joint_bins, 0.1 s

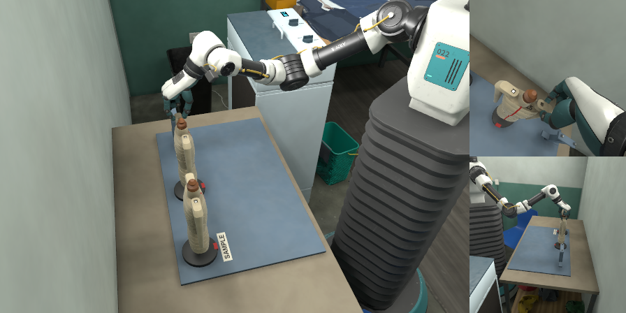R joints 33 42 86 26 -85 21, 531 -538 290, 1 0 -100, 89 -46 1, 8, tips 15 31 124, 16 63 125, 7 45 63, -10 42 56, -22 42 51. Torso joints 457. Base. Camera 1062 234 979, -52 -52 -68, -71 70 0

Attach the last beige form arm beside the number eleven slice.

128 127 127 127 129 128 0 128 128 128 128 128 128 128 128 128 128 128 128 128 128 128 128 128 128 128
